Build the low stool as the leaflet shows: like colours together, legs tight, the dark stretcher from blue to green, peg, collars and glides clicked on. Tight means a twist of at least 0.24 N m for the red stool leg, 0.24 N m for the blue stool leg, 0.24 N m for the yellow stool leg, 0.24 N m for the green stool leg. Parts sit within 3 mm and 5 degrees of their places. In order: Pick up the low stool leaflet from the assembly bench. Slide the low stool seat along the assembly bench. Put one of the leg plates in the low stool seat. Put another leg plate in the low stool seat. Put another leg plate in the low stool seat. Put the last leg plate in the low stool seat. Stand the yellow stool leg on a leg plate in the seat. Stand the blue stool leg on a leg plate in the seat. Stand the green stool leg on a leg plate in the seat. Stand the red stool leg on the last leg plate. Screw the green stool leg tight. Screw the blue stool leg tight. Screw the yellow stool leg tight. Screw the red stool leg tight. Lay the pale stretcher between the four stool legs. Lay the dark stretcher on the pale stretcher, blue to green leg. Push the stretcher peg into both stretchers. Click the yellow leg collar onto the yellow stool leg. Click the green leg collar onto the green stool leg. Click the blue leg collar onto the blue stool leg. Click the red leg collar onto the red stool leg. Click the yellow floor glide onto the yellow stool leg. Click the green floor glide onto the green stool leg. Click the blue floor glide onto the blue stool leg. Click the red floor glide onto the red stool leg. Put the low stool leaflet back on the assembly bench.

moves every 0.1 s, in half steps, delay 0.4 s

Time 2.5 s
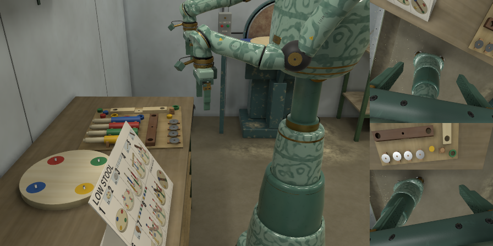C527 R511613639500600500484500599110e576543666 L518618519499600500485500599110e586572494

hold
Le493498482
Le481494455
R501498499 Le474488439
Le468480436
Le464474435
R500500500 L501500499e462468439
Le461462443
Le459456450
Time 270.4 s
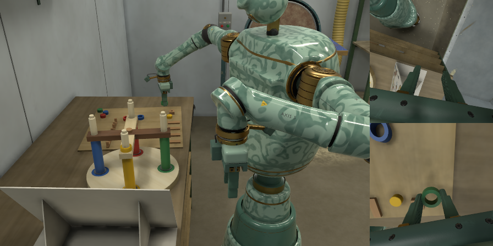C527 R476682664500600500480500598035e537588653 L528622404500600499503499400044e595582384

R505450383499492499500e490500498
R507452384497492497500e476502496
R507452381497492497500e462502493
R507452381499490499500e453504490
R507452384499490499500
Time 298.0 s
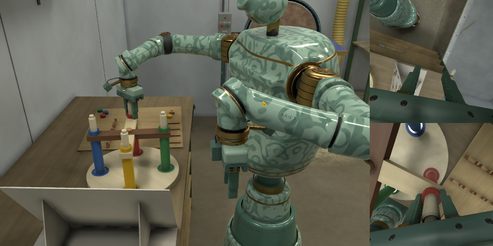C527 R450646550500600500430500571035e484589615 L527623404500600499503499400044e595583384

R500486500
R500482500
R501482501
hold
hold
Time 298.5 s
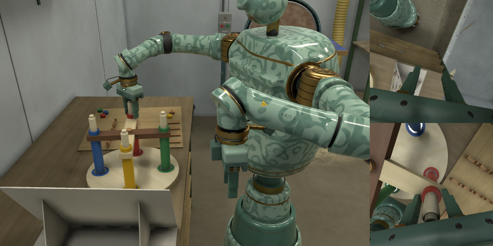C527 R451644550500600501430500571044e484588615 L527622404500600499503499400044e595583384

R500500500500500500485
hold
hold
hold
hold
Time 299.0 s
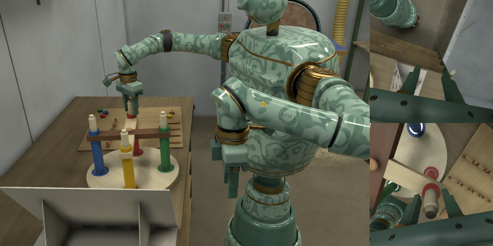C527 R451641551500600501430500571044e484587615 L528622404500600499503499400044e595583384

R501508499
R501516499
R501520501
R501528501
hold
hold
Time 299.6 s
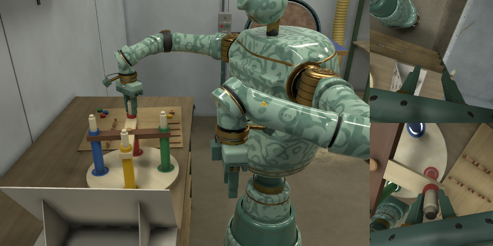C527 R451642550500600501430500571029e484587615 L528622404500600499503499400044e595583384

hold
R500510503
R500496503
R501492501
R503492500500500500516
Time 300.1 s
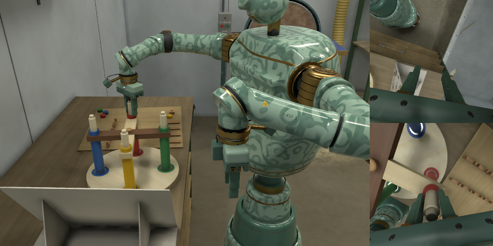C527 R451643550499600500430499571029e484587615 L528622404500600499503499400044e595583384

hold
hold
hold
R499500501
R501506501
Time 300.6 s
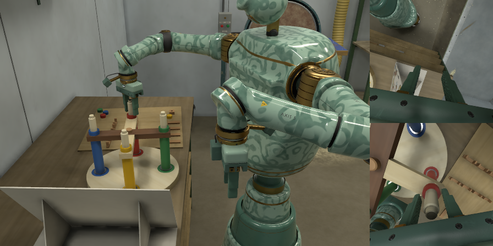C527 R451642550500600501430500571043e484587615 L528622404500600499503499400044e595583384

R501512501
R500514500
R500512500
hold
hold
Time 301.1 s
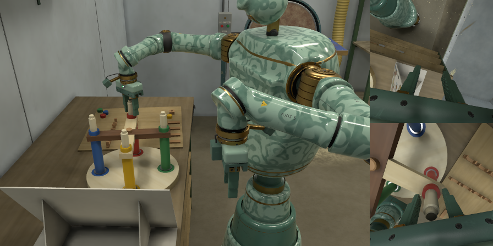C527 R451642550500600501430500571045e484587615 L528622404500600499503499400044e595583384

R500500500499500501460
R500500500500500500460
R501500501500500500466
hold
hold
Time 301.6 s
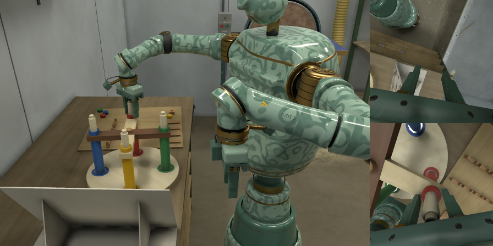C527 R451645550500600501430500571042e484588615 L528622404500600499503499400044e595583384

R501498501
R500494500
hold
hold
R501496501
R501500501500500500515
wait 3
R500496500
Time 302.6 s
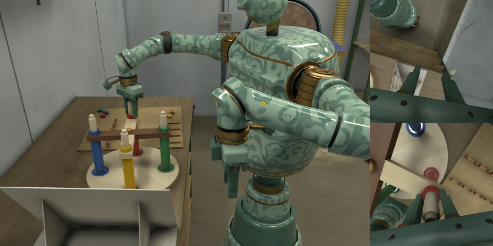C527 R451645550500600500430500571035e484588615 L527622404500600499503499400044e595583384

R501476499
R501450499
R501420501
R501402504
R510432521
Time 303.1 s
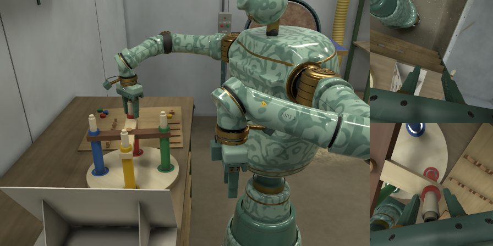C527 R451644550500600500430500571050e484588615 L528623404500600499503499400044e595583384

R518480544500498500500
R525524574500496500500
R532548595501496499491
R539562605501496499500
R540566606500494500500
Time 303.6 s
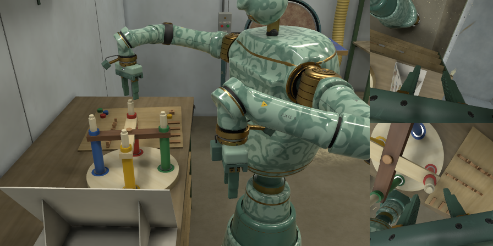C527 R451626552500600500430500571050e485579616 L528623404500600500503500400044e595583384

R539566608500494500500
R539564608501494499500
R537564606
R537564606500496500500
R539566608500494500500
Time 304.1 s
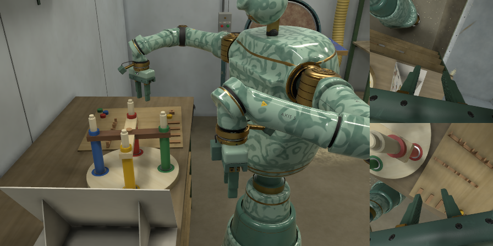C527 R460638577499600500427500568041e502586636 L528622404500600500503500400044e595583384

R539564608500494500500
R537564606501494501500e571494520
R537564606501494501500e563500516
R539564605
R536560599500496500500
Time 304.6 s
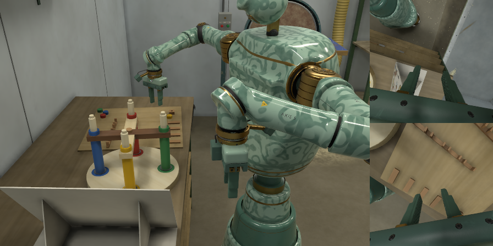C527 R471659609500600500423500564041e526586650 L528622404500600500503500400044e595583384

R528546577
R518528552501498501500
R508514526501498501500
hold
hold
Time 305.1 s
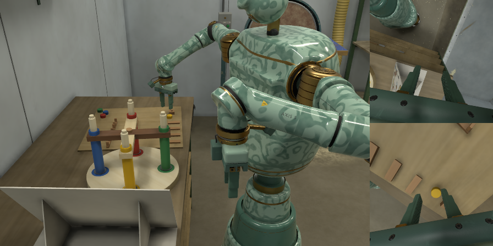C527 R481676638500600500420501560041e542585654 L528622404500600499503499400044e595582384

hold
hold
R501522499
R503544497
R501548499
R500540500
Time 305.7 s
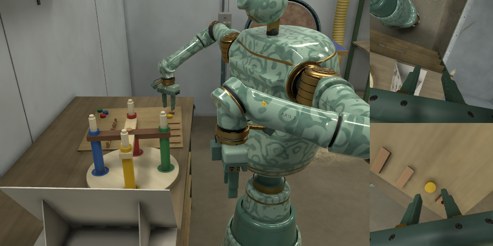C527 R483679642500600500420500560041e543585654 L528622404500600499503499400044e595582384

R500526500
R501516499
hold
R501502501500500500460
hold
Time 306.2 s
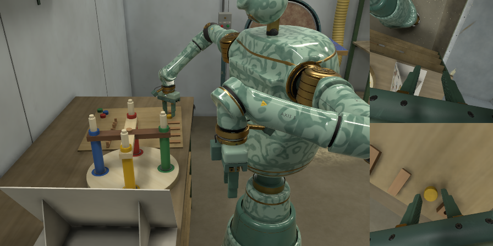C527 R483689642500600500420500559041e537587653 L528622404500600499503499400044e595582384

hold
hold
R500498500
R500486500e511504503
R500472500e520498503
R500460500e524496504
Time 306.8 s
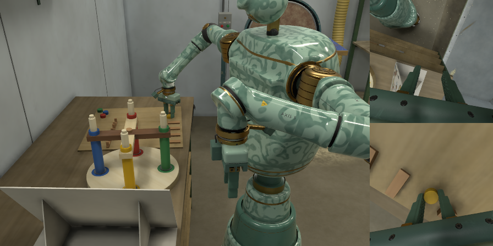C527 R483691642500600500420500560028e536587653 L528622404500600499503499400044e595582384

R501454496e530494505
R497454480500502500500
R493456459501506499500
R487454429500510497500
R481454404499512499500
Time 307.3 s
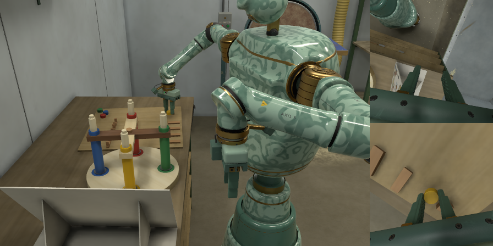C527 R483685642500600500420500559028e540587653 L528622404500600499503499400044e595583384

R480456391499514499500
R480458388499514499500
R477458385500514500500
R477458385500514500500
R478456384497516500500
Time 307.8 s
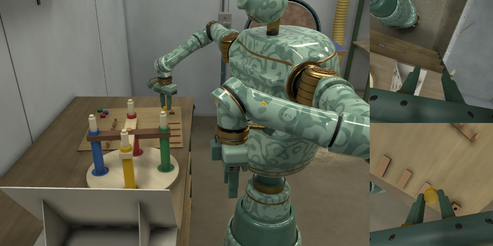C527 R479671624500600501425500566028e540585653 L528622404500600499503499400044e595582384

R480456385497516500500
R480456385499514499500
R480458385499514499500e407500443
R478458384500516500500
R477456385500516500500
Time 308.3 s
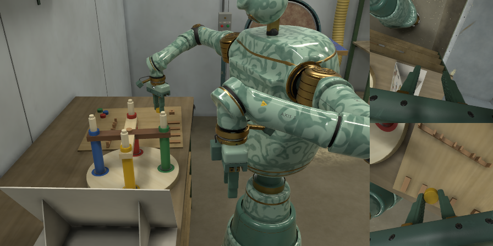C527 R474661596500600500434500575028e521588648 L528623404500600499503499400044e595582384

R480458385499514499500
R481456387499514501500
R480456388499516501500
R478456387499516501500
R478458387499514501500
